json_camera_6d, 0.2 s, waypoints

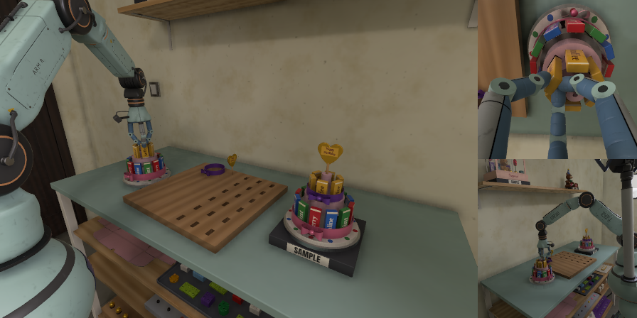R -390 -64 968, 3 94 34, -48 -28 83, 6, tips 0 -16 146, 6 6 143, -7 6 143. Base. Camera 1286, 0 -94 -34
{"arm": {"position": [-0.390, -0.064, 0.968], "rotation": [-0.877, 0.185, -0.444, -0.480, -0.283, 0.830], "gripper": 0.006, "thumb": [0.000, -0.016, 0.146], "index": [0.006, 0.006, 0.143], "middle": [-0.007, 0.006, 0.143]}, "base": [0.000, 0.000, 0.000]}

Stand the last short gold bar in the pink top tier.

{"arm": {"position": [-0.390, -0.055, 0.971], "rotation": [-0.877, 0.186, -0.444, -0.480, -0.283, 0.830], "gripper": 0.006, "thumb": [0.000, 0.010, 0.130], "index": [0.002, -0.012, 0.136], "middle": [-0.003, -0.011, 0.136]}, "base": [0.000, 0.000, 0.000]}
